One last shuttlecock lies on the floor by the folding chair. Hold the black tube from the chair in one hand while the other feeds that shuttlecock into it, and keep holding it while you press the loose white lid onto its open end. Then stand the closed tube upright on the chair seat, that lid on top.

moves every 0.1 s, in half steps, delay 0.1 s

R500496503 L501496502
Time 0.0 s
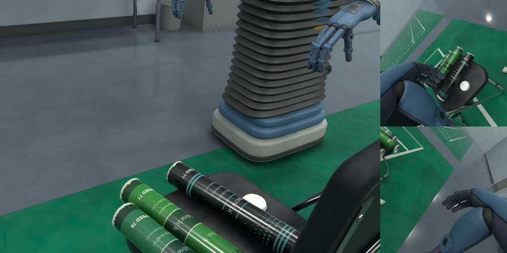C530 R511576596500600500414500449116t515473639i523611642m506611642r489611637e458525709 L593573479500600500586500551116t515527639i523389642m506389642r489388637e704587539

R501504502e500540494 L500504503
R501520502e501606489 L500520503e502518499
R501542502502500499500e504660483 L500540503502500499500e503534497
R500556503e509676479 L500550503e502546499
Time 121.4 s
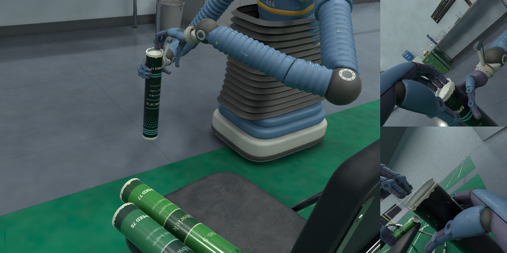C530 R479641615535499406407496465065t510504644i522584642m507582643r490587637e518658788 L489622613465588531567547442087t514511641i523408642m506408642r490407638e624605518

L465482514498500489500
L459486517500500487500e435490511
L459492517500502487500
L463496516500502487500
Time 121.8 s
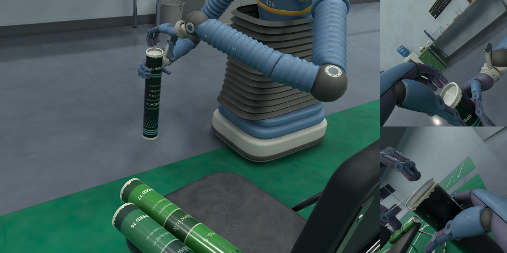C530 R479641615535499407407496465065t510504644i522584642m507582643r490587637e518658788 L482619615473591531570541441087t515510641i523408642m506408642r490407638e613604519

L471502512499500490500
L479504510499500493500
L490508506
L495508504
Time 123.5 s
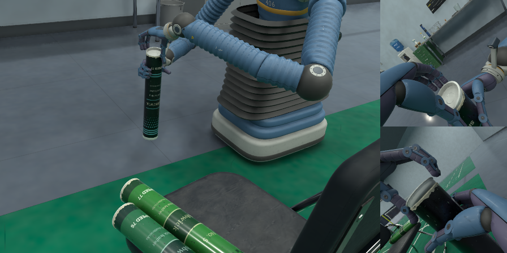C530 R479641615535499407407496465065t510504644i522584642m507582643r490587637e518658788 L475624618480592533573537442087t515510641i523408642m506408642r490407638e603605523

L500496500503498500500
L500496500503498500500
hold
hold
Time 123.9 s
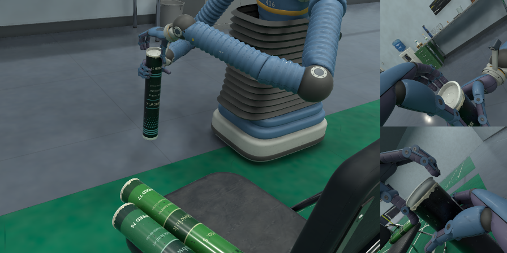C530 R479641615535499406407496465065t510504644i522584642m507582643r490587637e518658788 L475624619479591536573539444087t515510641i523408642m506408642r490407638e604606523

hold
Lt500496500i500504500m500503500r500503500
Lt500497501i500501500m500501500r500505500
Lt500494502i500503500m500502500r500506500
Rt502520502m499493497 Lt500494502i499503500
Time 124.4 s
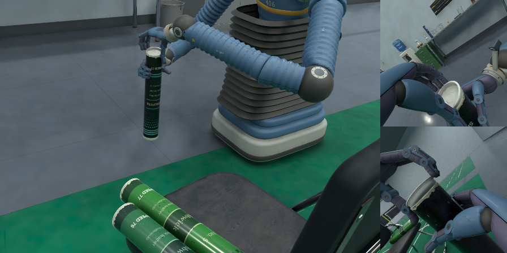C530 R479641615535499406407496465065t510504644i522584642m507582643r490587637e518658788 L475624618479591536573539444083t515508641i523410642m506410642r490410638e605606523

Lt500493502i499504500m500502500
Li500504500r500501500
Lt500493502i500505500m500502500r500501500
Li500506500
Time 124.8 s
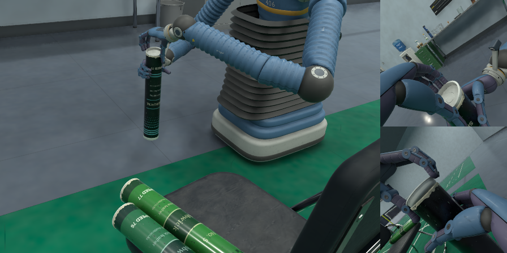C530 R479641615535499406407496465064t510504645i522584642m506582642r490587637e518658788 L475624618479591536573539444078t515503643i523410642m506411642r490414638e605606523

Lm500502500
Lt500494501
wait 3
L501496502497500500500
L501496502494500500500
L500496500493500501500
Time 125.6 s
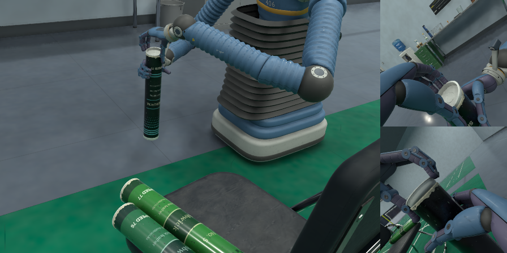C530 R479641615535499407407496465064t510504645i522584642m506582642r490587637e518658788 L476624618479592535573538443078t515504643i523411642m506411642r490414638e604606523

L500496500491500502500
L500494500491500502500
L502494499493500501500
L502496499493500501500
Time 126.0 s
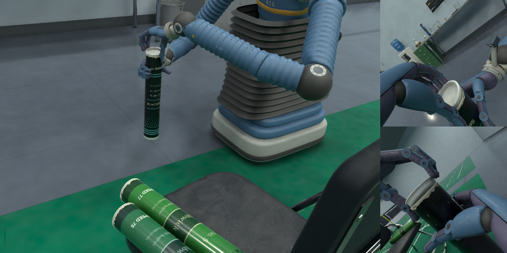C530 R479641615535499407407496465064t511504645i522584642m506582642r490587637e518658788 L475624618478593529573535441078t515503643i523410642m506411642r490414638e603605522

L501496502
L501496502496500501500
hold
hold
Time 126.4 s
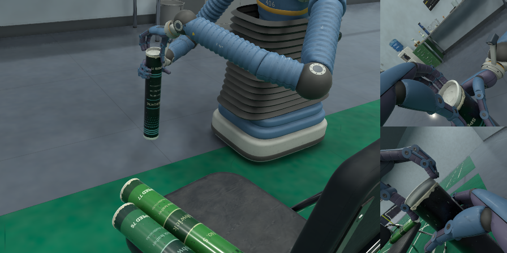C530 R479641615536499407407496465064t511504645i522584642m506582642r490587637e517658788 L475623618478594526573534440078t515503643i523410642m506411642r490414638e602604522

Rt500520502m500494499
hold
L502496499
L500496497
L500496497
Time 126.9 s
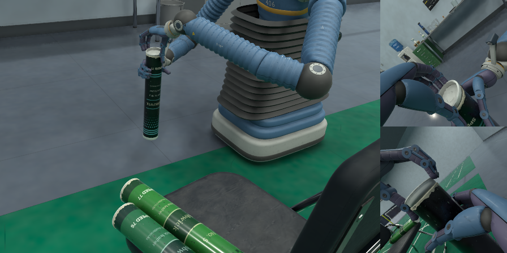C530 R479641615536499407407496465063t510505645i522585642m506582642r490587637e517658788 L475623618478594526573534440078t515503643i523410642m506411642r490414638e602604522

hold
hold
hold
L500496500498500501500
L501496502497500503500
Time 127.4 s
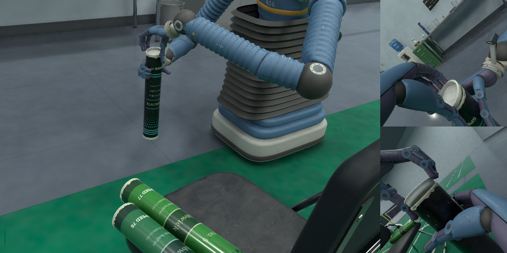C530 R479641615536499407407496464063t510506645i522585642m506582642r490587637e517658788 L475623617478594526573534440078t515503643i523410642m506411642r490414638e603603522

L503498503491500505500
L501498502488500508500t501495501
L501496502491500508500
L501498502492500507500
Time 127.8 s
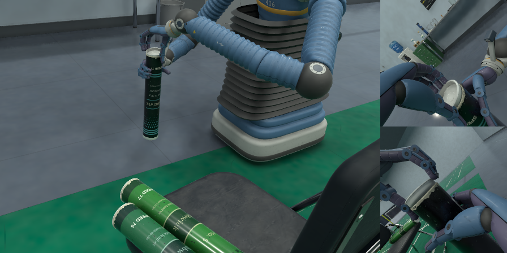C530 R479641615536499407407496465063t510506645i522585642m506582642r490587637e517658788 L475624617475595521571533438078t515503643i523410642m506411642r490414638e602603522

L501500502493500504500
L501502502494500502500
L501502502497500503500
L503504500
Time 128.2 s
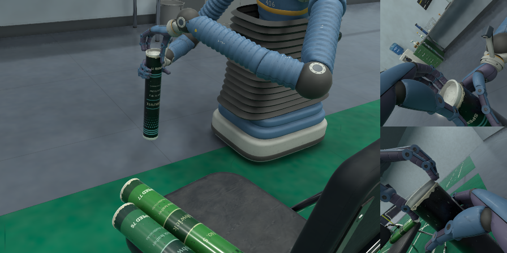C530 R479641615536499407407496464063t510506645i522585642m506582642r490587637e517658788 L475624617472595516570532436078t516504643i523410642m506411642r490414638e602603522

hold
hold
L500500500
hold
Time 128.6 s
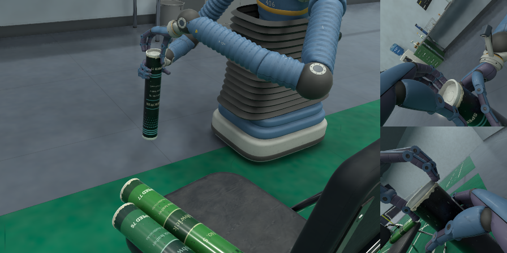C530 R479641615536499407407496465063t509506645i522584642m506582642r490588637e517658788 L475625617471594516570532436078t516503643i523410642m506411642r490414638e603604522

hold
L501498502498500501500
L501496502
L500496500497500500500
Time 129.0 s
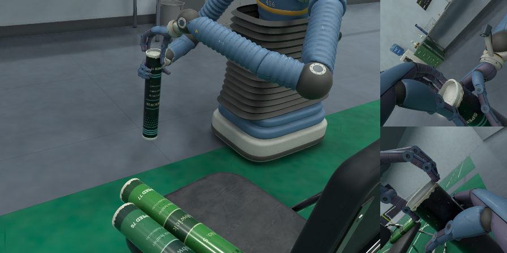C530 R479641615536499407407496465063t509506645i522584642m506582642r490588637e517658788 L475625617470594515570532436078t516503643i523410642m506411642r490414638e603604522

L500494500
L500494500496498501500
L500496500494498502500t499495501i499507500m500502500r500501500
L501498502493500504500
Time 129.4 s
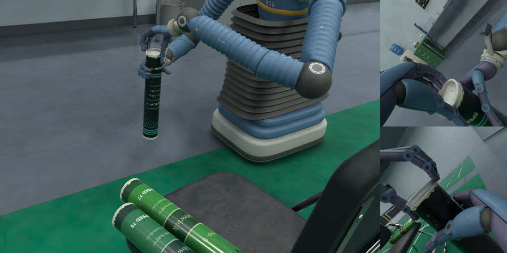C530 R479641615536499407407496464063t510506645i522585642m506582642r490587637e517658788 L475624617470595512570531436078t516503643i523410642m506411642r490414638e602603522

L501498502493500504500
L501498502494500502500e494494500
L501498502496500501500
hold
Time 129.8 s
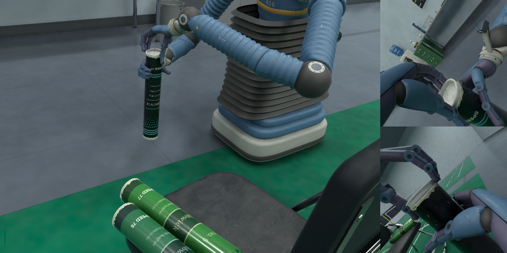C530 R479641615536499407407496464063t510506645i522585642m506582642r490587637e517658788 L475624617468594508570529434077t515503643i523411642m506411642r490415638e601602522

hold
Lt499496501i500505500
Lt500499500i500502500m500501500
Lt500501500i500499500m500499500
Lr500499500
Rt502518501m501493498r499495499 Lt500501501i500499500m500499500r500498500
Lt500502502i500499500m500498500
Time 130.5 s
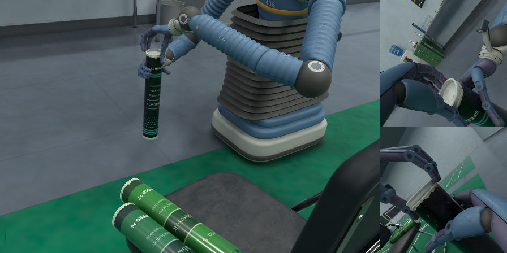C530 R479641615536499407407496465063t510506645i522585642m506582642r490588637e517658788 L475624617468594508570529434080t515505643i523409642m506410642r490415638e601602522

Lt500502499i500497500m500496500r500496500
Lt500504498i500496500m500496500r500495500
Lt500504498m500497500r500492500
Lt500503499
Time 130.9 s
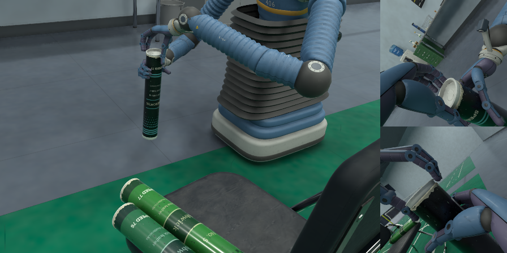C530 R479641615535499407407496465064t510504644i522584642m507582642r489587637e518658788 L475625617468595508570529434086t515508642i523406643m506406642r490410638e601602522

Lt500503500
Lt500502500
L500496503
hold
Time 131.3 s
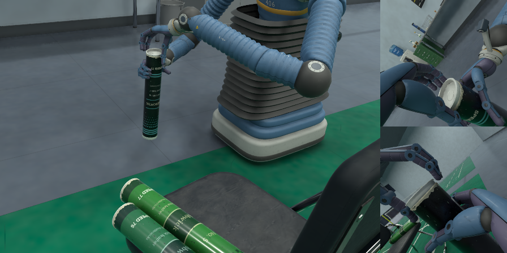C530 R479641615535499406407496465064t510504644i522584642m507582642r489587637e518658788 L475624617468595508570529434091t515511642i523405643m506405642r490404638e601602522

Lt500501498
hold
hold
hold
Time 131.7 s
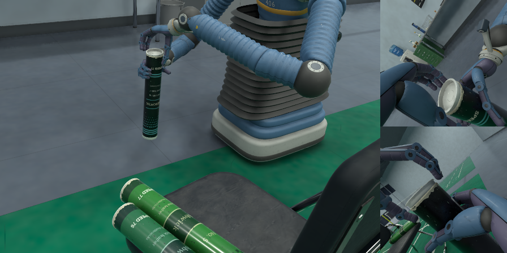C530 R479641615535499406407496465064t510504644i522584642m507582642r489587637e518658788 L475624617468595508570529434092t515512642i523405643m506405642r490404638e601602522

L501492502500498497500
L501486502
L506478500503494495500
L513476497505492493500
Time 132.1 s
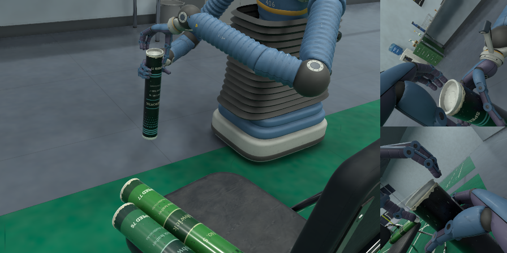C530 R479641615535499406407496465064t510504644i522584642m507582642r489587637e518658788 L475623617470595508571528435092t515512642i523405643m506405642r490404638e600601522

L525478495505490490500
L535484491505490490500
L542492490505490490500
L543498489505490490500
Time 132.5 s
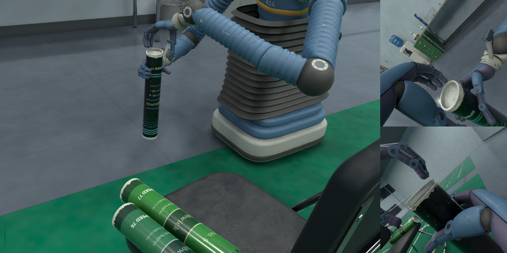C530 R479641615535499407407496465064t510504644i522584642m507582642r489587637e518658788 L481620616475596509577525442092t515512642i523405643m506405642r490404638e603600520

L533504493505494493500
L522510495503496495500
L510514499
L504514502
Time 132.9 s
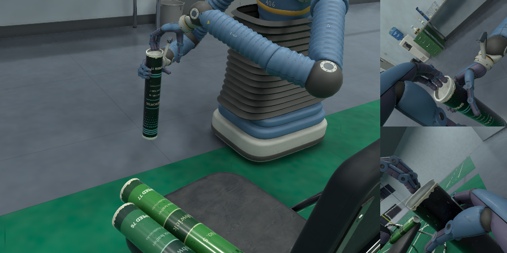C530 R479641615535499406407496465064t510504644i522584642m507582642r489587637e518658788 L488622614480597511581523446092t515512642i523405643m506405642r490404638e609600519

L501512502
L500508500
L500506500
L500508500i499501500
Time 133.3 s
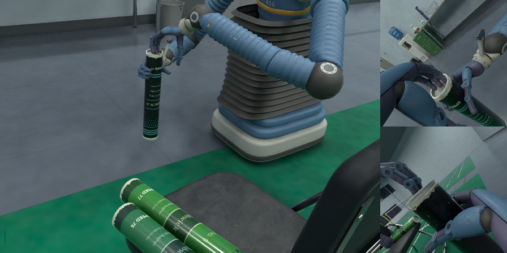C530 R479641615535499407407496465064t510504644i522584642m507582642r489588637e518658788 L488624614480597512581523446092t515512642i524405642m506405642r490404638e609602519

L500510500
L502510499
Rt504520502m499493498r501495499 L502510499i499502500
L500510500
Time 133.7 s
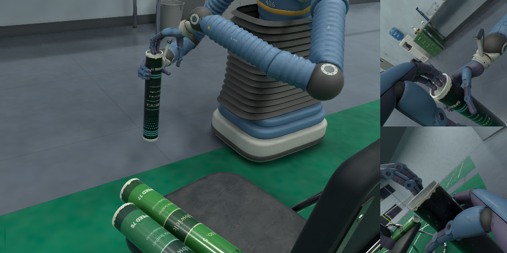C530 R479642615536498407407496465064t508504644i522584642m507582642r489588637e518658788 L488625614479597512581524446093t515512642i523404642m506404641r490404638e610603519

Li499503500m500502501
Rt506520502
Li499503500
Lm499503502
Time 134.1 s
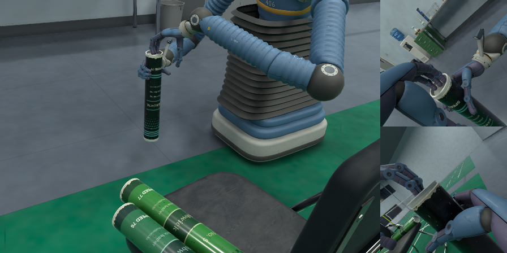C530 R479641615536498407407496465064t509504644i522584642m506582642r490588637e518659788 L487626614478597513580525446093t515512642i523404642m506404641r490404638e611603519

Li499504501
hold
hold
L502506499i500503500m499503502
L502504499
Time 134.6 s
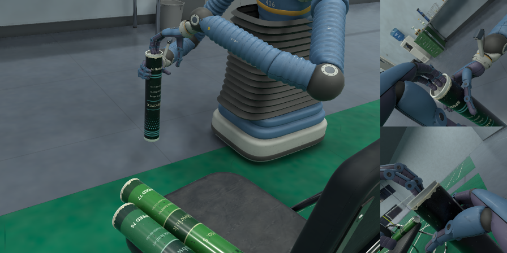C530 R479641615536498407407496465064t509504644i522585642m506582642r490588637e518659788 L487626614478597513580525446093t515512642i522405642m506404642r490404638e611603519

L502502499i501504500m499504501
L500500500
hold
Li501502500
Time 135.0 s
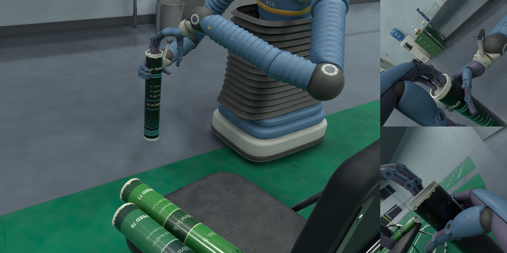C530 R479641615536498407407496465064t510504644i522585642m506582642r490588637e518659788 L487625614478597512580525446091t515512642i523406642m506405642r490404638e610603519

L503504500
Li500501500
Rt504517502i500485499m500494499
Rt504513502i500487499m500496499r500496500 Li500500501m500503501
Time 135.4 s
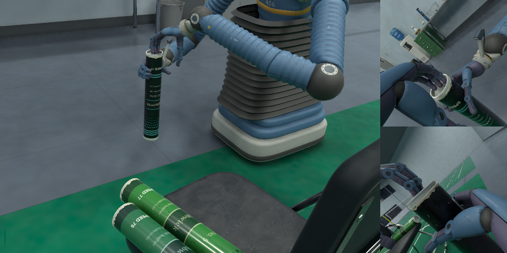C530 R479641615535498407407496465064t510504644i522585642m506582642r490588637e518659788 L487625614478597512581525446091t515512642i523407642m506405642r490404638e610603519

Rt504510501i500488499
Rt503508501i500489499m500497499r500497500
Rt503507501i500490500 Lm500503500
Rt503507501i500491500m500498499 Li500500499
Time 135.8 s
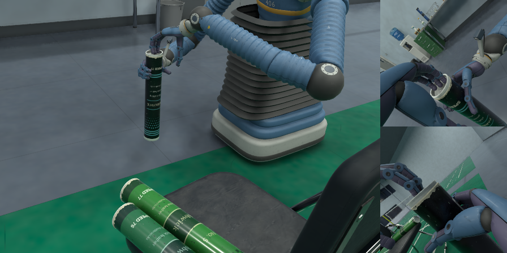C530 R479641615536498407407496465067t510502644i522585642m506582642r489587637e518659788 L487625614479597512581525446092t515512642i523406643m506405643r490404638e610603519

Rt503506501i501492500r500498499
L500506500i500499500
Rt503506502m500499500
Ri500493500 L500508500
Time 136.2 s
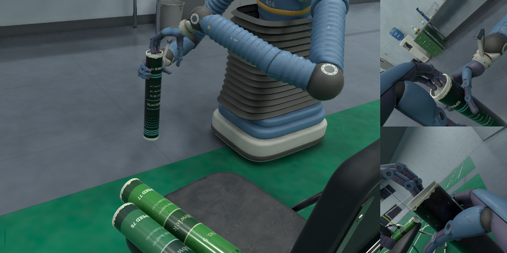C530 R479641615535498407407496465069t510500643i522585642m506583642r489588637e518658788 L487625614479597512581525446091t515512642i523406642m506405642r490404638e610603519

Rt503507502
Rt502507501
Rt501507501
hold
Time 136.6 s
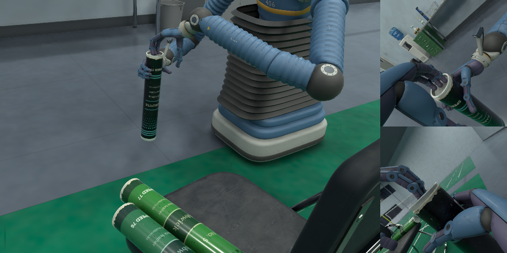C530 R479641615536498407407496465067t511501644i522584643m506582642r489588637e518658788 L487626614479597512581524446091t515512642i523405642m506406642r490404638e610603519

hold
Rt501516502i500489499m501496499r501497500 L501498502
Rt501526503i500483498m501493498r501496500 L503494500
Rt501526502r501495500 L504492499500500500500
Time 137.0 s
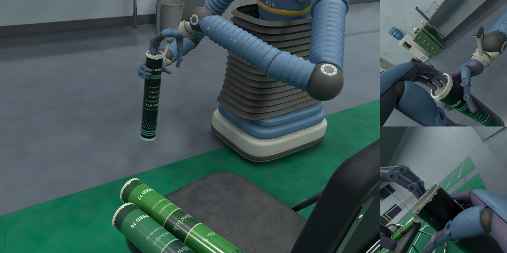C530 R479641615535499407407496465067t511502644i522584642m506582642r489588637e518658788 L487626614479597512581524446092t515512642i523405642m506406642r490404638e610603519

Rt501525502i499482497 L505490496498500501500m500501500
Rt501522501m500493498r500494499 L508492493496500501500
L512494492496500501500m500498500
L513498491497500503500e513492494
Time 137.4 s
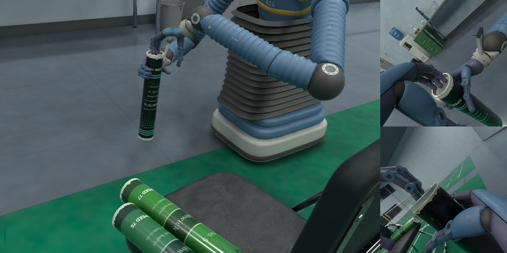C530 R479641615535499407407496465062t510506645i523583642m507581642r490588637e518658788 L488625613479597511581524446091t515512642i523405642m506407642r490404638e611602519

L510498494
L505500496498498501500
Rt503523502 L502504499
L501506502
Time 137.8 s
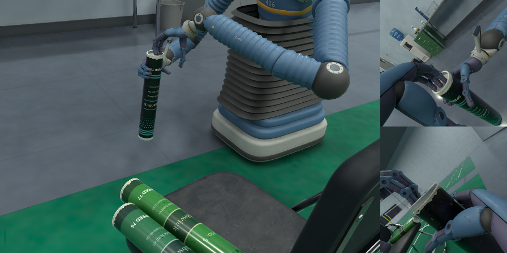C530 R479641615535499406407496465062t510505645i523583642m507581642r490587637e518658788 L490625612477597509581524446092t515512642i523405642m506405643r490404638e614601518

L501506502
L501506502
L500508500
L500510500
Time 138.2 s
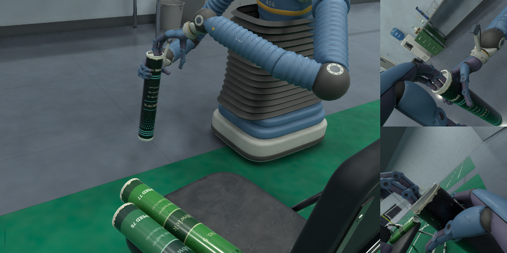C530 R479641615535499406407496465061t509506645i523583642m507581642r490588637e518658788 L490627612477597509581524446092t515512642i523405642m506405642r490404638e614602518

L500512500
Lm500501500
Rt506521502m500493499
Li499501500
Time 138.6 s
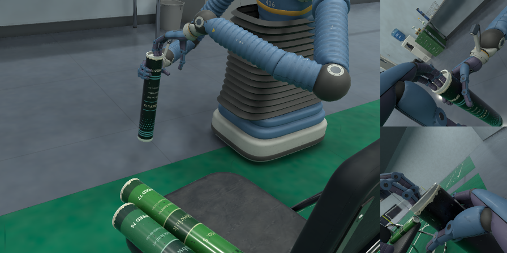C530 R479642615536498407407496465061t508507645i522583642m506581642r490588637e518658788 L490627612476597510580525446092t515512642i523404642m506404642r490404638e615603518

hold
hold
L500504500m500501501
L500498500i499502501
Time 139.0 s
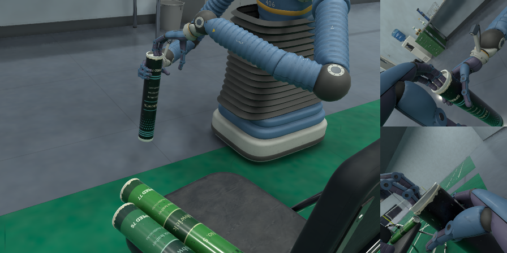C530 R479641615536498407407496464059t509508646i522583642m506581642r490588637e518658788 L490627612476596510580526446092t515512642i523404642m506404641r490404638e615603518

L501492502
L501486502497498497500m500502501
L504484505499494498500
L505484509500488500500i500501500m501500500
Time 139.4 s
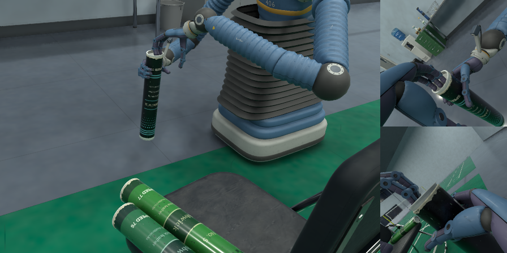C530 R480641615536498407407496465059t512508646i523583642m507580642r490587636e518658788 L490625612476597509581525447091t515512642i522406643m506406642r490404638e614602518

L509490511501482502500i501500500m500499500
Rt501520501r500494500 L513496512500478503500i501499500
L515498514500476503500
L513498515501476504500
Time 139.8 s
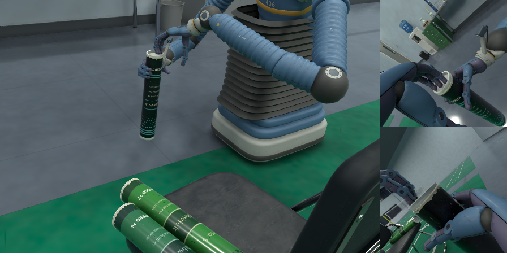C530 R480641615535499407407496465059t512508646i523583642m507580642r490587637e518658788 L492624614474596506587526459092t515512642i523406643m506405642r490404638e614605519

Rt500520500 L515500514503476503500
L515500514503476503500
L515500514501476504500i500501500e496530517
L515500514501476504500i500501499
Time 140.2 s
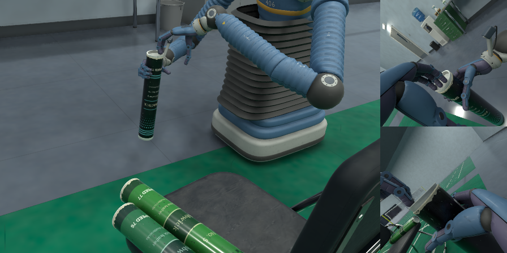C530 R480641615535499406407496465062t510505645i523583642m507580642r490587637e518658788 L494625616471596503593529476092t515512642i523404643m506405643r490404638e614612523

Rt503522502i498483498m499495499 L515498514501476504500
L513500515500476503500
L513500515500478503500i500502500
L513500512500480503500m500502499
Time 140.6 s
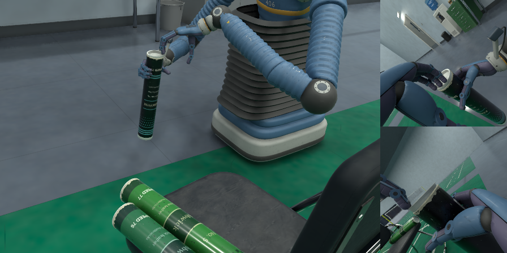C530 R480641615535499406407496465061t510506645i522583642m506580642r490587637e518659788 L497625619468595499595532493093t515512642i523404642m506403643r490404638e612619527

L511500509501484502500
L505498506501490502500
L503496503
L503498503500498500500
